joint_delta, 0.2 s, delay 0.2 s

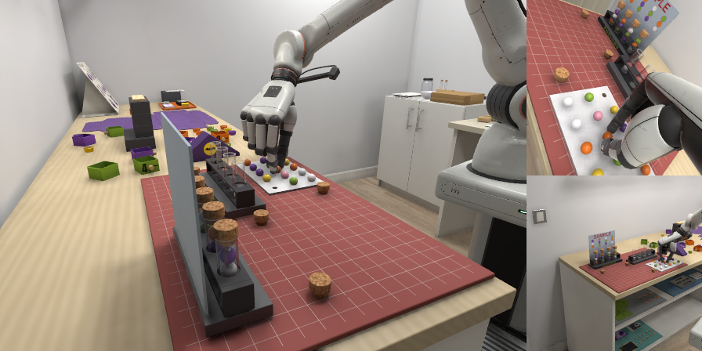R joints 43 23 99 30 62 -114, 572 -291 36, 2 1 -100, 89 45 2, 1, tips 21 49 177, 22 82 178, 9 62 101, -14 57 90, -30 56 80. Torso joints 427. Camera 1007 302 277, -52 -78 -35, -83 56 -2

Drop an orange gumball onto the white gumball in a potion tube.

R498490493487513513499t501510497i502490497m500500493r499501493l500501495
